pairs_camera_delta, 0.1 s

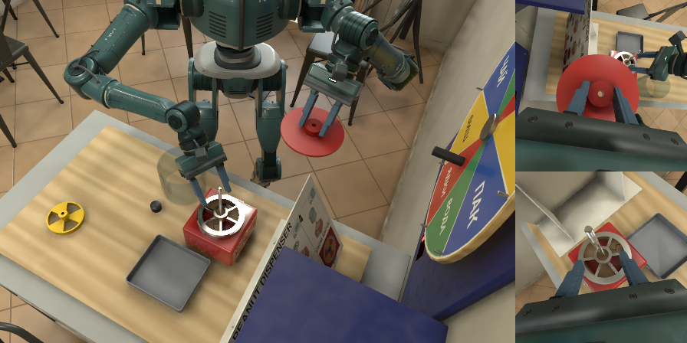R -105 57 977, 31 88 37, -81 45 -37, 60. L 122 -100 851, -37 84 40, -83 -49 27, 39. Base. Camera 1037, 6 -57 -82

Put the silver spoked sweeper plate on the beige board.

R: position x=+0 y=+1 z=+0 rotation rx=-0.1 ry=+0.0 rz=+0.0 | L: position x=+0 y=+0 z=+0 grip=-10 | base forward=+0 left=+0 turn_left=+0.0
